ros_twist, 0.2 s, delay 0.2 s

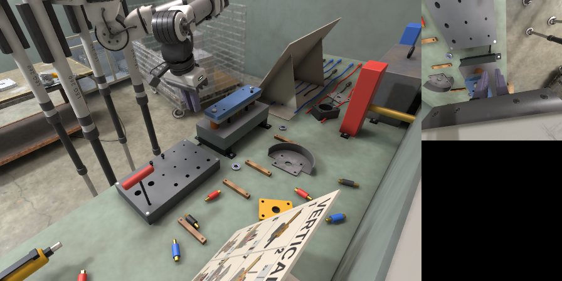R 618 -106 1001, 4 19 -98, -99 17 -1, 16. Base. Camera 966 -596 1343, -41 67 -62, 87 48 -5

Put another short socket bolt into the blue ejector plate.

twist: {linear: {x: -0.017, y: -0.044, z: -0.147}, angular: {x: 0.01, y: 0.02, z: -0.08}}
gripper: {position: 0.016}
cmd_vel: {linear: {x: 0.000, y: 0.000}, angular: {z: 0.00}}
